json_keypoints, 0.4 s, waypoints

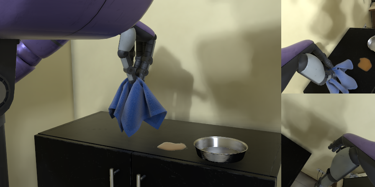R 814 -400 314, 0 0 -100, 100 0 0, 168, tips 26 -19 216, 37 182 218, 7 183 219, -22 184 213, -49 181 180. L 735 130 212, 1 0 -100, -91 42 -1, 1, tips 28 -58 216, 37 -87 219, 8 -85 218, -22 -88 213, -49 -92 191. Camera -237 -410 351, 86 47 -18, 48 -88 -1
{"right": {"points": [813.8, -399.9, 434.3, 719.6, -400.2, 314.4, 907.6, -400.3, 314.1], "thumb": [26.2, -18.5, 216.2], "index": [36.9, 182.4, 218.3], "middle": [7.0, 183.1, 219.3], "ring": [-21.9, 183.8, 212.8], "little": [-49.1, 180.8, 180.0]}, "left": {"points": [734.1, 129.9, 331.8, 725.4, 134.7, 211.8, 744.7, 125.9, 211.9], "thumb": [27.8, -58.3, 216.3], "index": [36.9, -86.8, 219.2], "middle": [8.0, -84.5, 217.6], "ring": [-22.1, -88.2, 213.0], "little": [-48.6, -92.1, 191.2]}}

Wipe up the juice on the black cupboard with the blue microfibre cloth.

{"right": {"points": [813.8, -399.7, 434.3, 719.7, -399.9, 314.4, 907.7, -399.9, 314.2], "thumb": [26.1, -18.5, 216.2], "index": [36.9, 182.3, 218.3], "ring": [-22.0, 183.8, 212.8], "little": [-49.1, 180.7, 180.0]}, "left": {"points": [699.3, 34.4, 328.4, 691.7, 39.3, 208.4, 708.3, 28.1, 208.5], "thumb": [30.2, -90.1, 205.2], "index": [34.2, -67.7, 210.9], "middle": [8.3, -78.0, 214.1], "ring": [-22.1, -88.7, 213.0], "little": [-48.4, -92.6, 191.2]}}
